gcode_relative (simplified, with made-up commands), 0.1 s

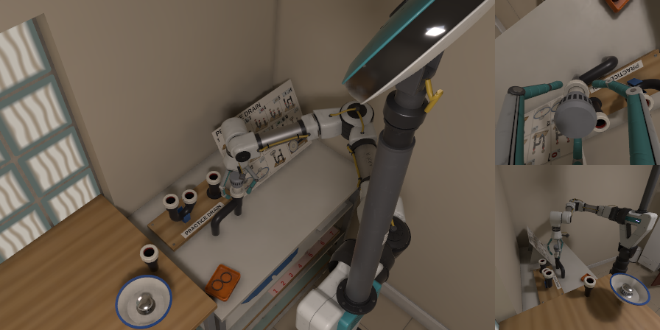R 591 -220 149, 0 0 -100, 87 50 0, 70, tips 0 -41 199, 36 20 200, -35 21 199. Base. Camera -142 495 1522, 44 -46 -77, -72 -69 0

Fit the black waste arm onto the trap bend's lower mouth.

G91 G1 X0.1 Y-0.3 Z-5.9 A0.0 B0.0 C0.0 S69.2
